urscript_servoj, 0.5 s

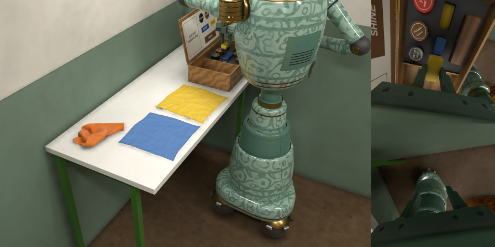R joints -49 20 2 138 45 -101 95, 106 -291 32, 0 0 -100, -77 -64 0, 64. L joints 90 15 -110 99 107 -83 55, 400 29 161, 0 0 -100, -82 -58 0, 31. Torso joints 421. Base. Camera -1369 1163 1075, 73 -37 -57, -45 -89 0
servoj([-0.8505, 0.3499, 0.0343, 2.4011, 0.7848, -1.7665, 1.6534]) # right
rq_move(107) # right
servoj([1.5744, 0.2594, -1.9225, 1.7248, 1.8594, -1.4426, 0.9592]) # left
rq_move(184) # left
set_torso([0.421])
set_base([0.000, 0.000, 0.0000])

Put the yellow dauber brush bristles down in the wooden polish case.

servoj([-0.8506, 0.3503, 0.0348, 2.4006, 0.7857, -1.7656, 1.6528]) # right
servoj([1.4981, -0.0036, -1.8685, 1.3072, 1.9392, -1.4818, 0.8087]) # left
rq_move(254) # left
set_base([0.000, 0.000, 0.0001])
